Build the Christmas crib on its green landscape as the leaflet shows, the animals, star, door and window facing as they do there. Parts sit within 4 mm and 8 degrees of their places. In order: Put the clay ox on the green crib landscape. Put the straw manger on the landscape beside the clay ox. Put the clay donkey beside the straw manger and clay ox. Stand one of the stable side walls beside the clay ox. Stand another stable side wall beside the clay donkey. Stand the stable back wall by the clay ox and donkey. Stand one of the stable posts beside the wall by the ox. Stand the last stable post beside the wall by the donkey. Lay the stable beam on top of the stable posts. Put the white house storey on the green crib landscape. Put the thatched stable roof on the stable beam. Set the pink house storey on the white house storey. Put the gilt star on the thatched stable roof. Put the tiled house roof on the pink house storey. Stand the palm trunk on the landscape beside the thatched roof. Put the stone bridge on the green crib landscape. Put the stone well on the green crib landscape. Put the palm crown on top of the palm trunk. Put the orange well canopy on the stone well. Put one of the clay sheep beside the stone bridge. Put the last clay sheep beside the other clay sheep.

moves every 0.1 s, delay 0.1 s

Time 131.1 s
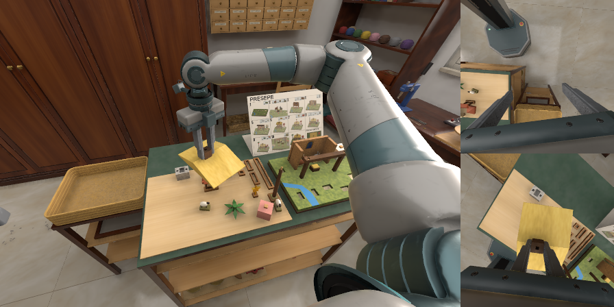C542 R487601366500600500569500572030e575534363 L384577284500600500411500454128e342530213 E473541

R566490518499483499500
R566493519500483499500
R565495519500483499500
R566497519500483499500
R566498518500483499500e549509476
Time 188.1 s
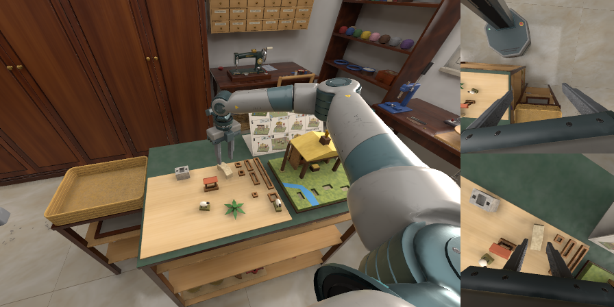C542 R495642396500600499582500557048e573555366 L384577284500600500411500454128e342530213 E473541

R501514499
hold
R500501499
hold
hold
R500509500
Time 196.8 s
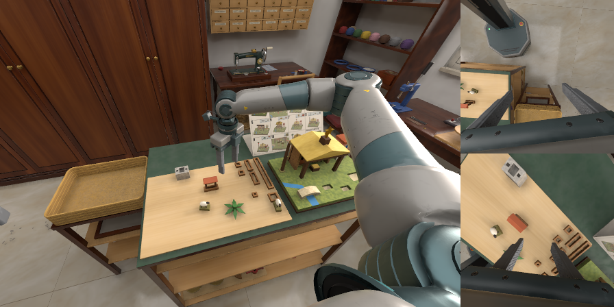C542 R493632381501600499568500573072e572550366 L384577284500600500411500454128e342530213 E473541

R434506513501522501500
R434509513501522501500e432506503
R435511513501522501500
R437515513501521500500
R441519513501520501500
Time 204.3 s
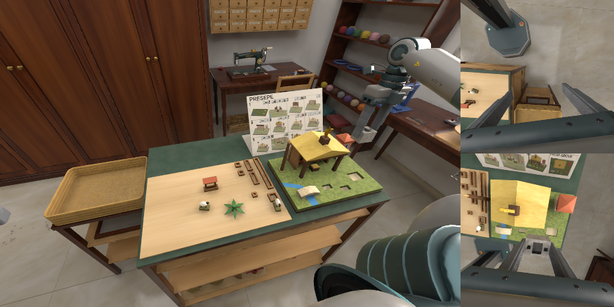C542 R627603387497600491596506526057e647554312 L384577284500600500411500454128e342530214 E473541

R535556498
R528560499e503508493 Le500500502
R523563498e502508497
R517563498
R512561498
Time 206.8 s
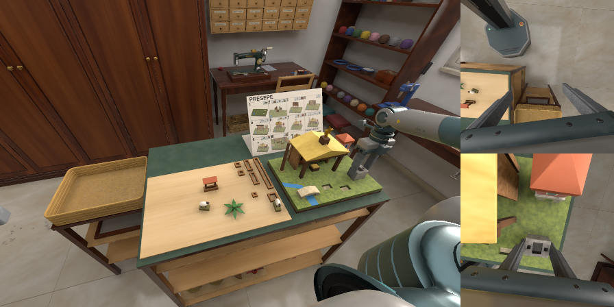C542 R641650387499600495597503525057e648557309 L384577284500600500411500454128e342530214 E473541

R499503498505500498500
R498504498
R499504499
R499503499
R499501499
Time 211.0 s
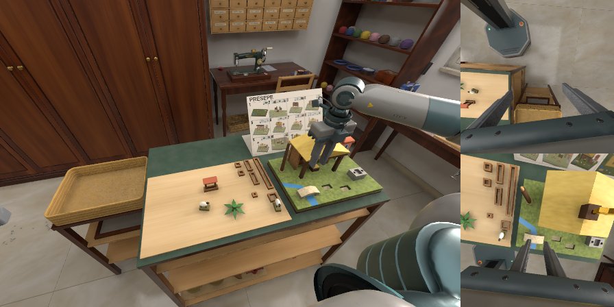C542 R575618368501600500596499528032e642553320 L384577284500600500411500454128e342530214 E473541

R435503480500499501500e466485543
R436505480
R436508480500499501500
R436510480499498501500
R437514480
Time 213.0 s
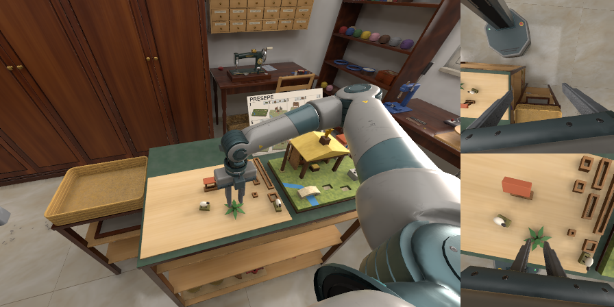C542 R505647347501600499595500532032e586557363 L384577284500600500411500454128e342530213 E473541

R500499499
R500499499500499500500
R500504499e496500501
R501512500e497504501
R501518500e497508501
R501520500
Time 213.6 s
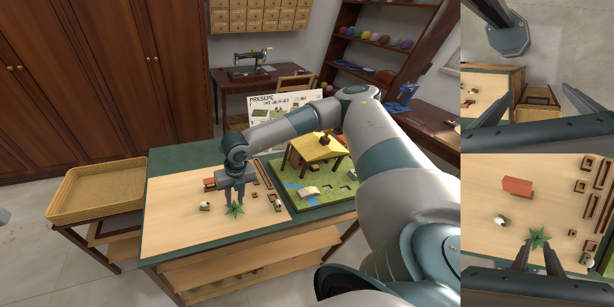C542 R505650347500600499595500532032e585559363 L384577284500600500411500454128e342530213 E473541

R501514499
R501508499
hold
hold
hold
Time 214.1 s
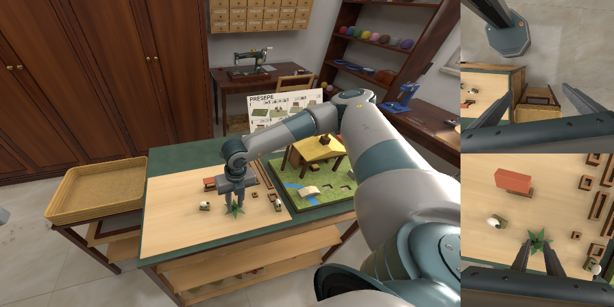C542 R506654347500600499595500533032e585561363 L384577284500600500411500454128e342530213 E473541

R500499499500500501476
hold
hold
hold
hold
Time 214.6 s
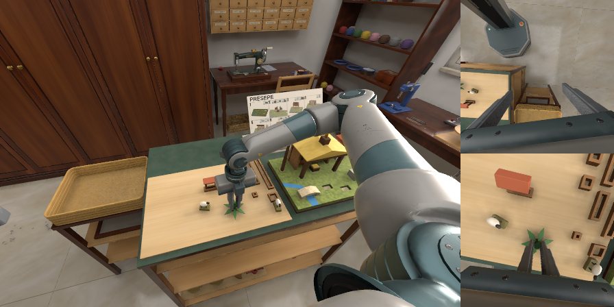C542 R505654347500600499595501533017e585561363 L384577284500600500411500454128e342530213 E473541

hold
hold
hold
R502500500
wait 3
R501487499
R501474500
R503458501
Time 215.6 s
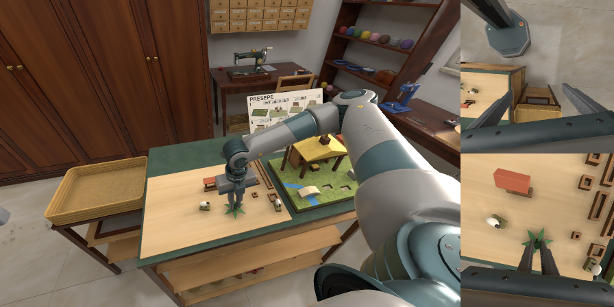C542 R506652347500600499595501533017e586559362 L384577284500600500411500454128e342530213 E473541

R505448503e508470498 Le500501502
R508441506500501499500e512464496
R511437508500502499500
R515438511500503499500
R519439514500503500500
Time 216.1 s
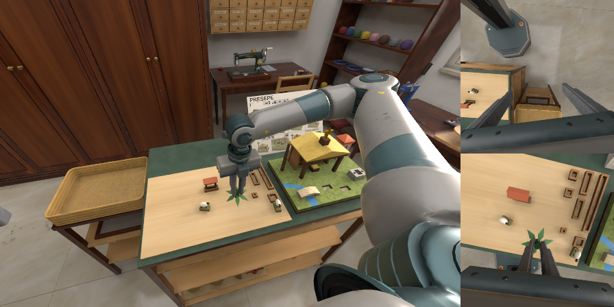C542 R509630350500600500595500531017e593546360 L384578284500600500411500454128e342530213 E473541

R523442518500504500500
R528445522500505500500
R533451526499506499500
R537457530500506499500
R542467534500507499500e530493480
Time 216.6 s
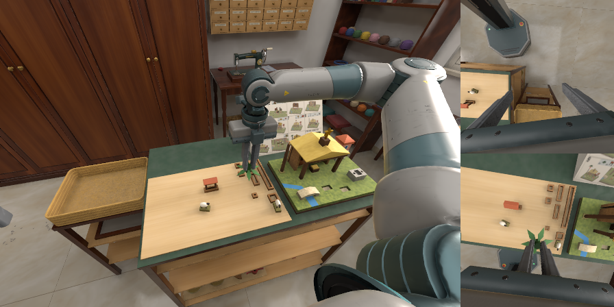C542 R520606360499600499597501524017e606539352 L384578284500600500411500454128e342530213 E473541

R545476538500508500500e529498480
R548486540500508500500e528504481
R549494541500508500500e525508483
R551501541501508499500e522510485
R550505541501509499500e518509487
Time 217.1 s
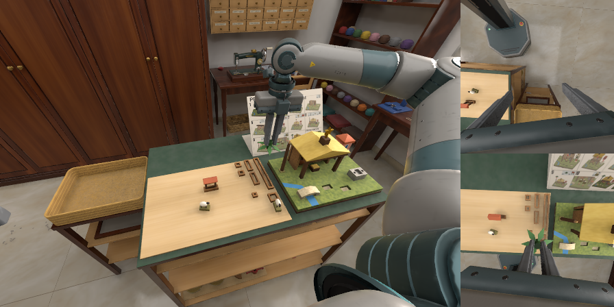C542 R539597377499600498599501513017e619539344 L384577284500600500411500454128e342530213 E473541

R549507541501509499500
R546510538501508499500
R537514530501506499500
R525517520501504499500
R513513510
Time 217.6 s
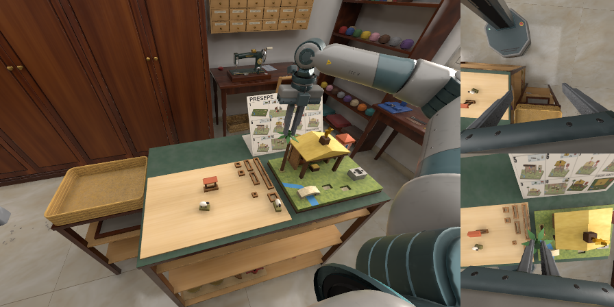C542 R558602393499600498600501501017e624543340 L384577284500600500411500454128e342530213 E473541

R505506504
R501501500
hold
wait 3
R499500499
R499500498
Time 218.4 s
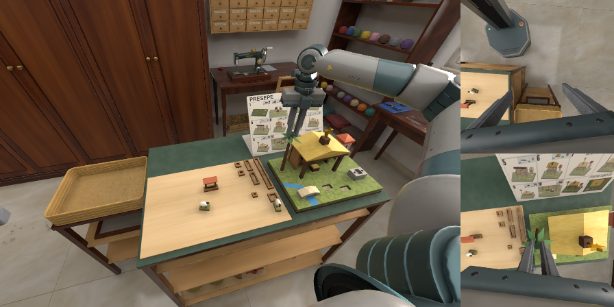C542 R561604395500600499600500500017e625544339 L384577284500600500411500454128e342530213 E473541

R499502498
R500503498
R500504499
R500503499
R500503499
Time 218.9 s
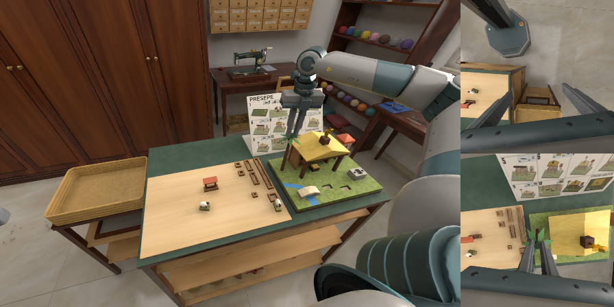C542 R560606395500600499600500500017e625544339 L384577284500600500411500454128e342530213 E473541

R500504499
R500504499
R500504499
R500504499
R500504498
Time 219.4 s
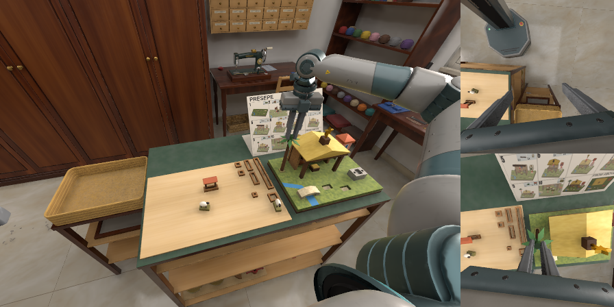C542 R560608395500600499600500500017e625545340 L384577284500600500411500454128e342530213 E473541

R500503498
hold
hold
R500500499500500500510
R500500499500500500509
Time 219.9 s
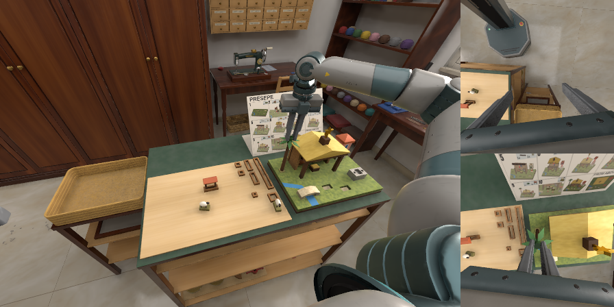C542 R560609395500600499600500500024e625545340 L384577284500600500411500454128e342530214 E473541

hold
hold
R500498499
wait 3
R499486499
R495475497
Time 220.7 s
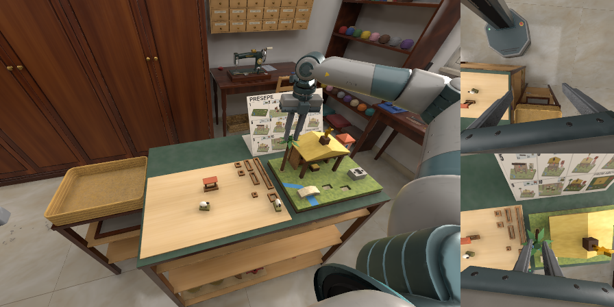C542 R560608395500600499600500500026e625545339 L384577284500600500411500454128e342530213 E473541

R478474492500498500500
R459483487500496500540e478487517
R443492483500495500540e469485523
R435496481500494500535
R433499480500494500500
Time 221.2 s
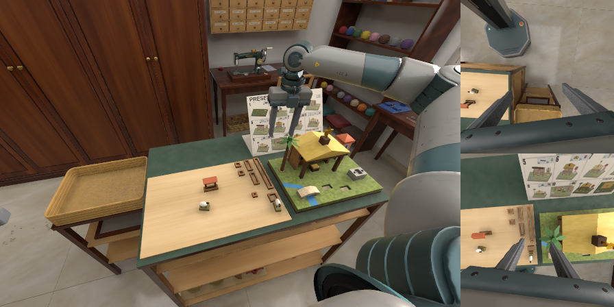C542 R543602390500600499600500506072e616540346 L384577284500600500411500454128e342530214 E473541

R433499479500494500500
R434500479500494500500
R434502480500494501500
R434507480500493501500e446494524
R435514480500494501500e445496522
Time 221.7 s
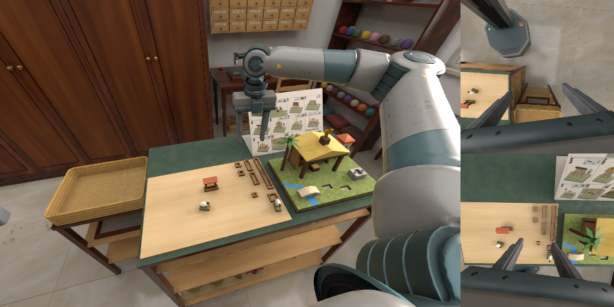C542 R514603382500600499599500515072e595536357 L384577284500600500411500454128e342530213 E473541

R438522481500494500500
R442530483500495500500
R448539484500495501500
R454546486500495501500
R464553489
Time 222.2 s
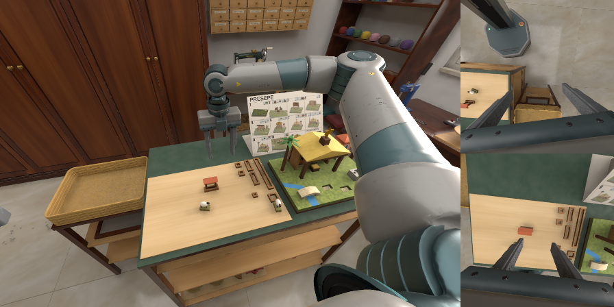C542 R489617375501600499597499523072e573541365 L384577284500600500411500454128e342530213 E473541

R473556491500497501500
R483551494e478527505
R491541496e487520503 Le500502502
R497524498
R500512499
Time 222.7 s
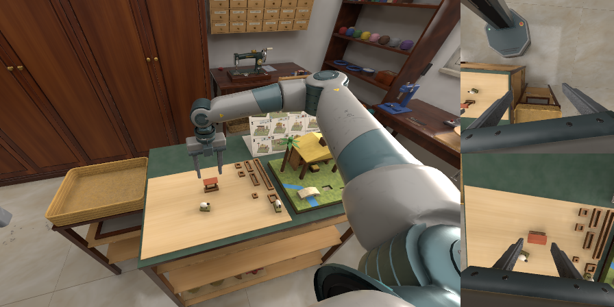C542 R481637372501600499597500526072e564551367 L384578284500600500411500454128e342530213 E473541

hold
hold
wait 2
R502506499
R502512499501500500500
R502518499
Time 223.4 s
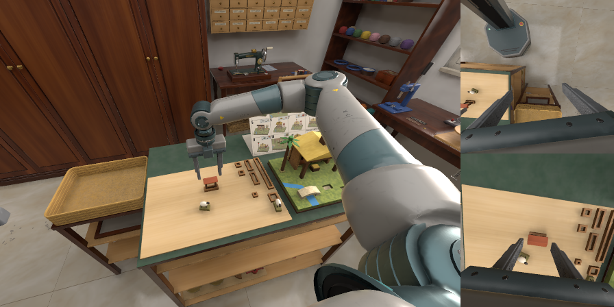C542 R481639372500600499597500526072e564552367 L384577284500600500411500454128e342530213 E473541

R501518500
R501517500
R501514499
hold
hold
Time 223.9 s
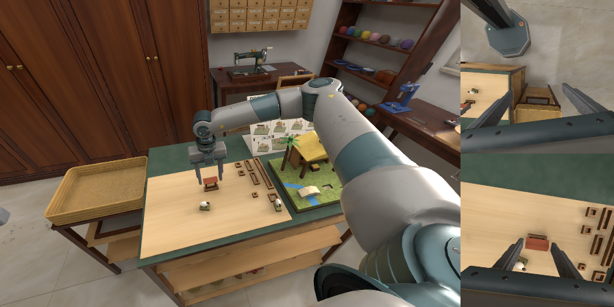C542 R481646372500600500597500526072e563556367 L384577284500600500411500454128e342530213 E473541

R500500500
R500500499500500500474
hold
R501499499
hold
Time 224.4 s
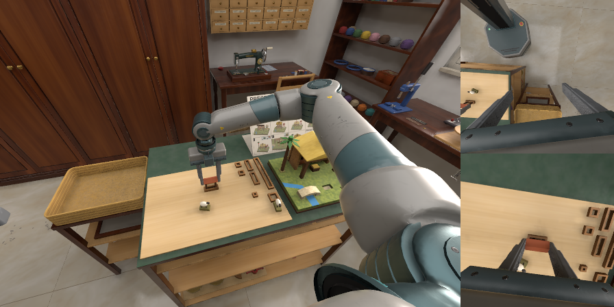C542 R481647372500600500597500526057e563556367 L384577284500600500411500454128e342530213 E473541

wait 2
R501487500
R502474500
R506457500
R511447500
R519441500e520469496
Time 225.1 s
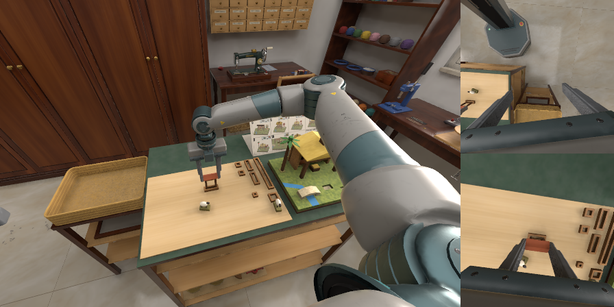C542 R482637372500600500597500526057e566550367 L384577284500600500411500454128e342530213 E473541

R526441501e528467493
R536444502
R543449503
R548454503
R552459503
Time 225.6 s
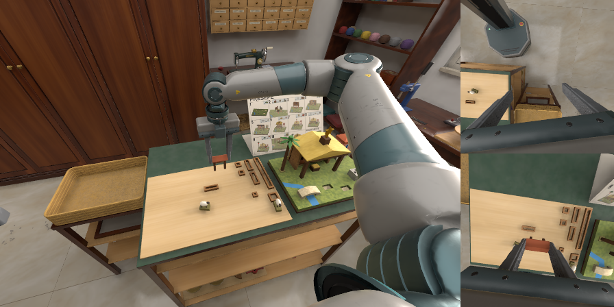C542 R495613374500600500597500526057e582537362 L384577284500600500411500454128e342530213 E473541

R557465504
R560469504
R562474505
R563479504e549501475
R564484504e547502473
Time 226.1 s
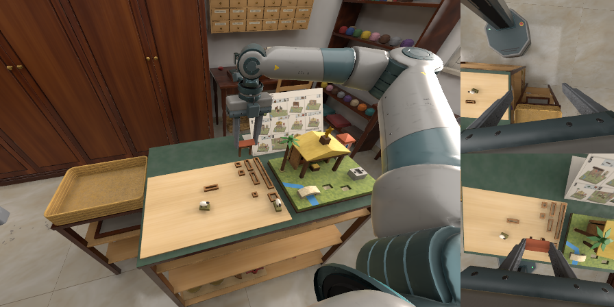C542 R520599376500600500597500526057e605536353 L384577284500600500411500454128e342530213 E473541

R565488504
R566493505
R567496505
R567498505
R567498504
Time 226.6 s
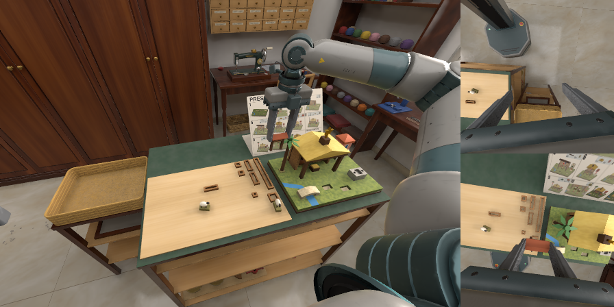C542 R549595378500600500597500526057e626541338 L384577284500600500411500454128e342530213 E473541

R566499504
R566499504
R566499504
R566499505
R566499505
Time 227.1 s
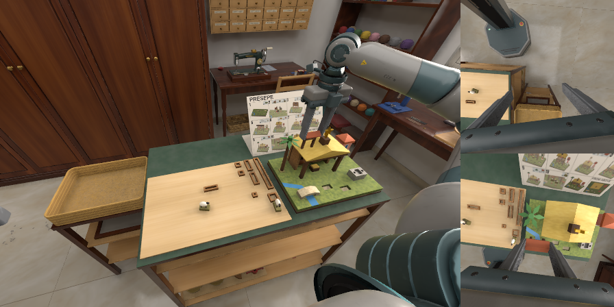C542 R578595381500600500597500526057e639549323 L384577284500600500411500454128e342530214 E473541

R566501504
R566503504
R565507504
R564513504
R562519504e510512481 Le500500501
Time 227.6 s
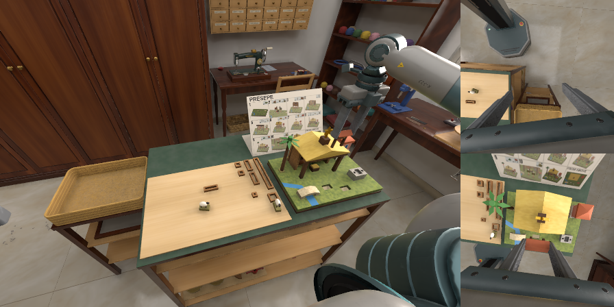C542 R606597384500600499597501526057e647554312 L384577284500600500411500454128e342530214 E473541

R560525504
R556531504
R551539503
R545545503
R536551502
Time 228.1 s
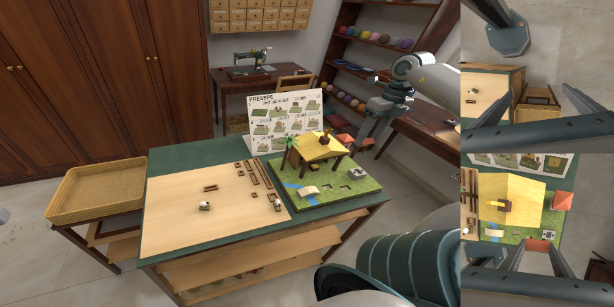C542 R631610386500600499597501526057e651558304 L384577284500600500411500454128e341530214 E473541

R528552502e501506496
R517547501501500499500
R508537500
R502522499
hold
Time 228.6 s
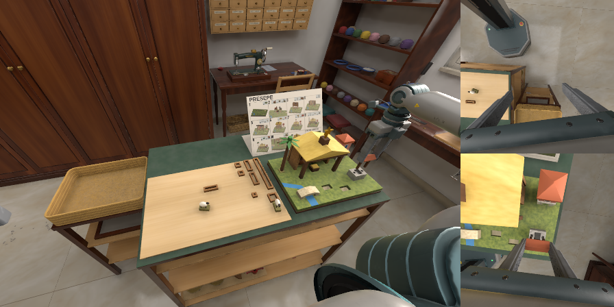C542 R641631387501600499597500526057e651560302 L384577284500600500411500454128e341530214 E473541

R499501499
hold
R500499499
hold
R499499499
R499500499
R499501499
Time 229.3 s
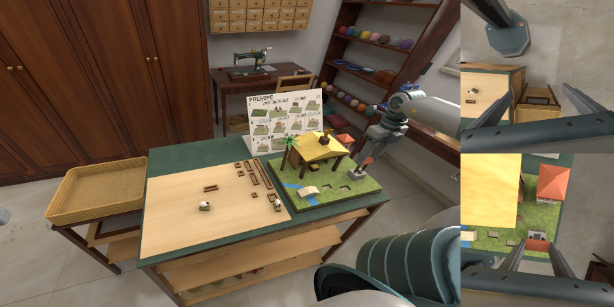C542 R641633387501600500597499526057e651560302 L384577284500600500411500454128e341530214 E473541

R499503499
R499504498
R499504498
R500504498
R500504499
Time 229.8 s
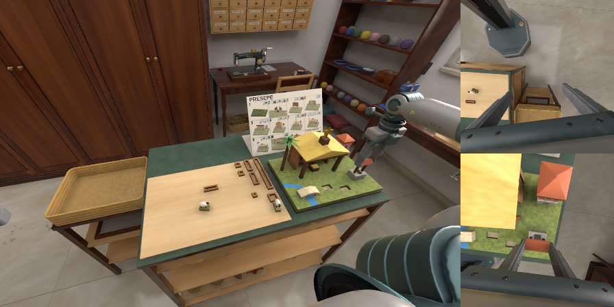C542 R641635387501600500597499526057e651560303 L384577284500600500411500454128e341530214 E473541

R500504499
R499504499
R499504499
R499504499
hold
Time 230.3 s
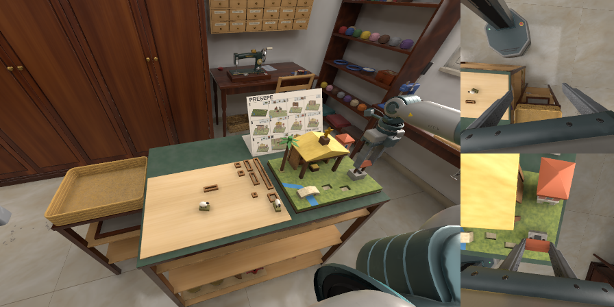C542 R641638387501600500597499526057e651560303 L384577284500600500411500454128e341530214 E473541

hold
hold
R500500499500500500510
R500500499500500500508
hold
hold
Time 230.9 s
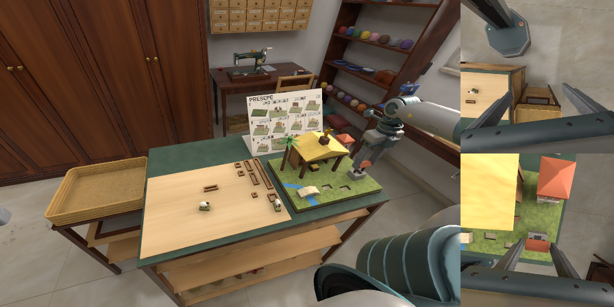C542 R641638387501600500597500526065e651559303 L384577284500600500411500454128e341530214 E473541

hold
hold
hold
hold
R499498498
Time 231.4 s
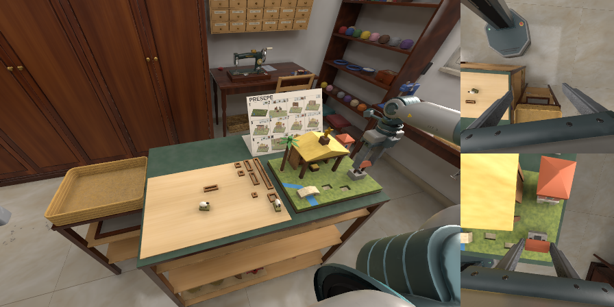C542 R641638387501600500597500526065e651560303 L384577284500600500411500454128e342530214 E473541

hold
hold
hold
R499489499
R499479499
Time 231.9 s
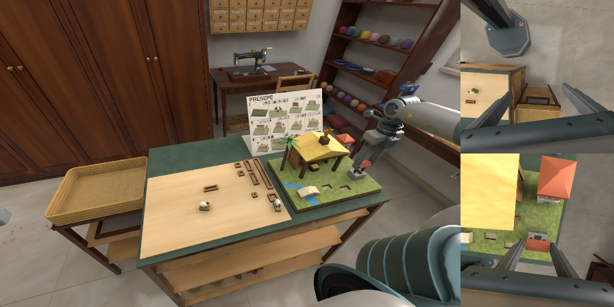C542 R641638387501600500597500526065e651560303 L384577284500600500411500454128e341530214 E473541

R497471498
R494469496
R488470494
R483473492500501499468
R477477490e500503499
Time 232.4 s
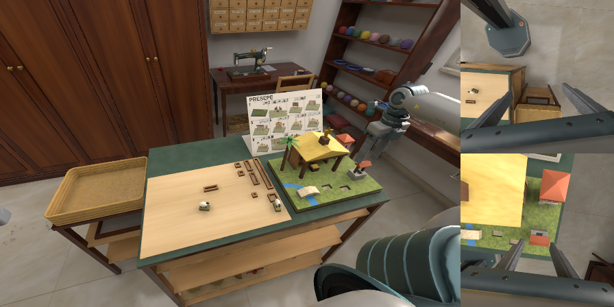C542 R638626386501600500597499526065e652559301 L384577284500600500411500454128e341530214 E473541

R473480489500501499500
R467482487500501499500
R462483484500502499500
R455484481500502499500
R449485479500502498500
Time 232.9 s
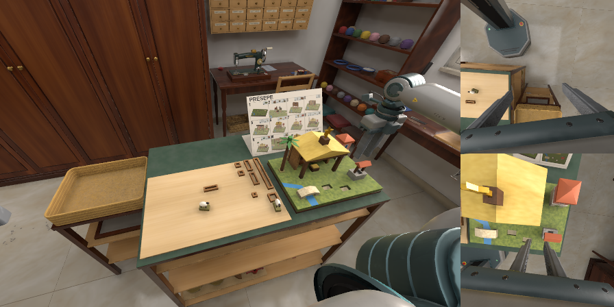C542 R624618381503600501597497523033e652560301 L384577284500600500411500454128e341530214 E473541

R444487477500502498500
R440490476500502498500
R439493475500502499500
R438496475500503499500
R439500475499503499500
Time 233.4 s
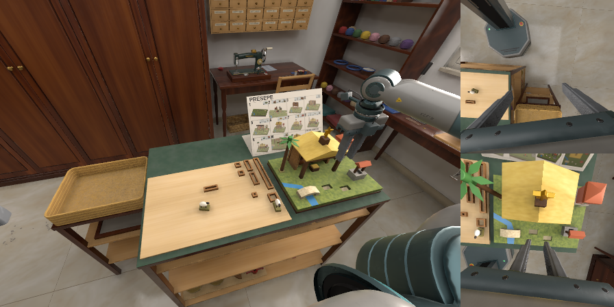C542 R600614371507600502598493520033e650557306 L384577284500600500411500454128e342530214 E473541

R438504476499502499500
R439508476499502499500
R440512476500502499500
R443517477500502499500e473488540 Le500500500
R447521478500502499500
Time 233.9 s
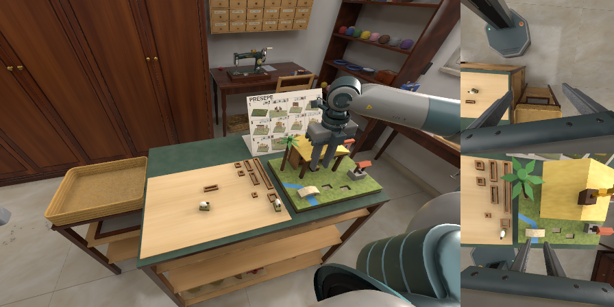C542 R574617361510600501598490517033e641552322 L384577284500600500411500454128e342530214 E473541

R455522482500502499500
R462523484
R469524486500501500500
R473524488500501500500
R477524490500501500500
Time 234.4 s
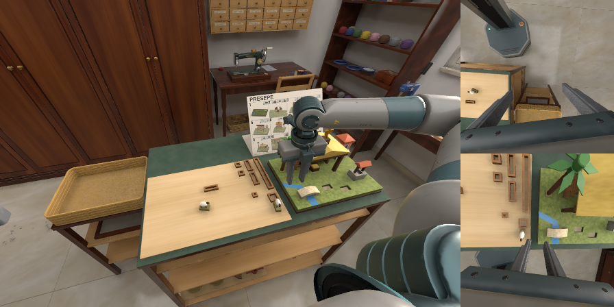C542 R556627354512599501598488514033e629550336 L384577284500600500411500454128e342530214 E473541

R481525492
R485527493
R488528494500501500500e483505515
R492527496
R495523497
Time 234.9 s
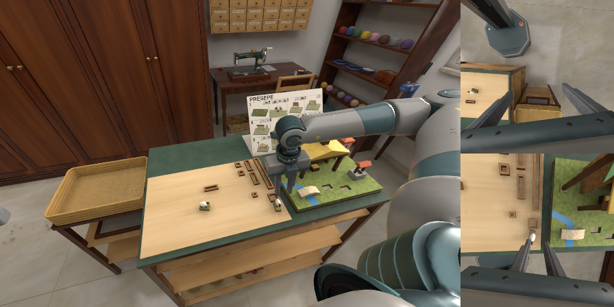C542 R548639351513599501598487513033e621552343 L384577284500600500411500454128e342530213 E473541

R498515498
hold
hold
hold
hold
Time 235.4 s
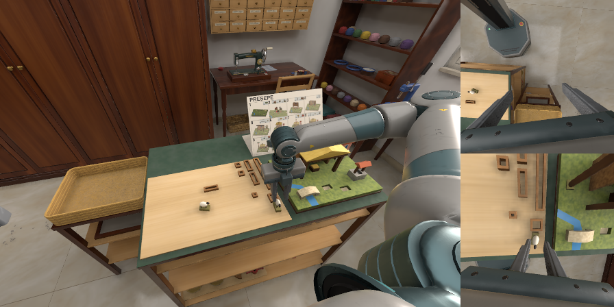C542 R548645351512599501598488513033e621554344 L384577284500600500411500454128e342530213 E473541

hold
R501500500
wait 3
R500507499
R500514499
R500520499
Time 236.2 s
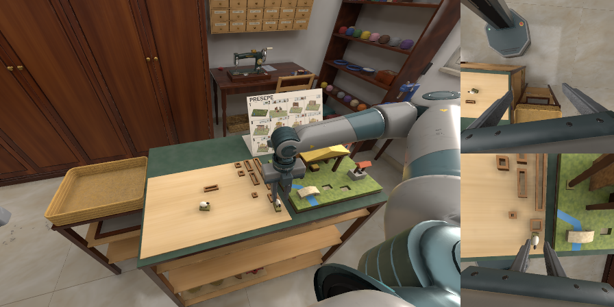C542 R548646351512599501598488513033e620555344 L384577284500600500411500454128e342530213 E473541

R500520499
R500518500
R500515499
hold
R501504499
